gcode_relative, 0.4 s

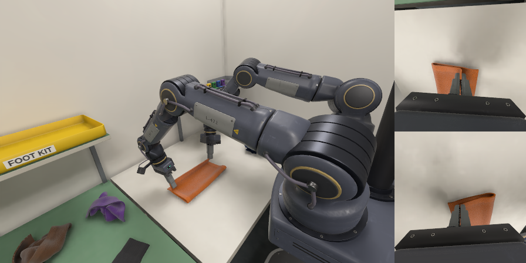R 578 -100 43, -14 28 -95, -98 8 17, 2. L 571 170 44, -25 -15 -95, 97 -8 -25, 3. Base. Camera 37 527 563, 64 -65 -41, -74 -67 -9

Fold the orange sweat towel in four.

T1 G91 G1 X4.4 Y-0.6 Z-5.1 A0.1 B1.1 C0.0 S4.2
T2 G91 G1 X5.8 Y0.0 Z-5.2 A0.4 B1.9 C0.0 S0.0
